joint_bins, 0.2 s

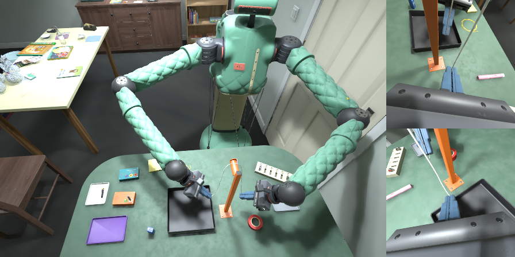R joints 88 56 -101 95 121 -42 -50, 862 -254 882, 23 67 -71, 95 -33 0, 0. L joints 82 22 -88 74 123 -64 -67, 876 -106 910, -23 -67 -71, -95 32 1, 1. Torso joints 620. Camera 1203 -311 1736, -66 -1 -75, -1 100 -1

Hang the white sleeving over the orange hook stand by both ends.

119 126 136 127 136 135 119 0 121 126 134 127 132 131 124 3 128
